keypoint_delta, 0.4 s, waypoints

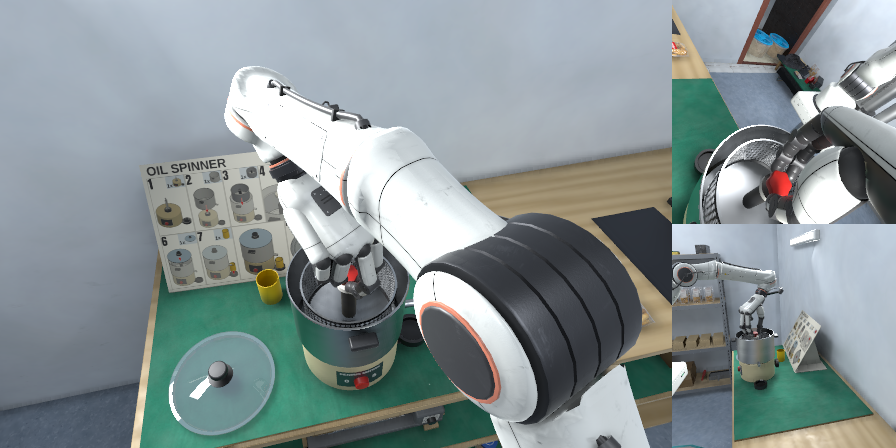R -1 526 406, 0 100 1, 68 1 -73, 25, tips 20 42 176, 34 89 178, 8 88 178, -14 61 80, -31 59 72. Base. Camera 789, -3 71 70, 100 4 0

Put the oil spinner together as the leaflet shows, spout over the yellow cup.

R501500502525501496471500502t506527491i497484495m500488496r500500500l501500501 B500500500
